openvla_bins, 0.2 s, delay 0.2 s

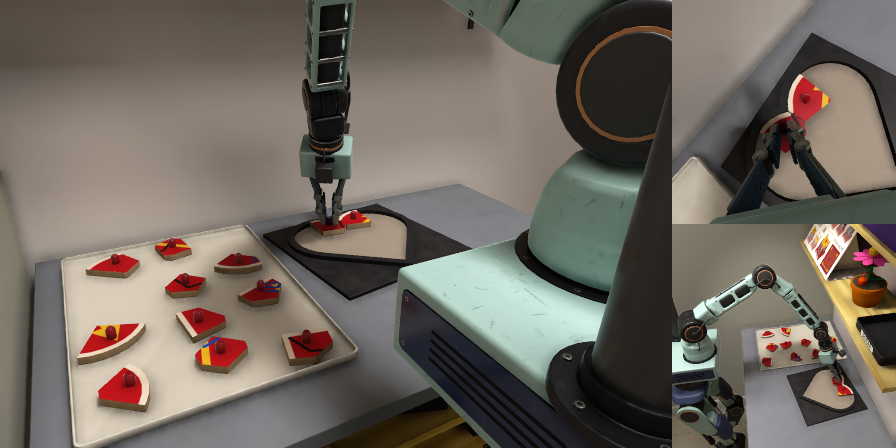R -14 -19 1028, 2 71 71, 99 6 -8, 12. Base. Camera 1227, 2 -91 -41

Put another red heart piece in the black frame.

128 128 128 128 128 128 45 128 128 128
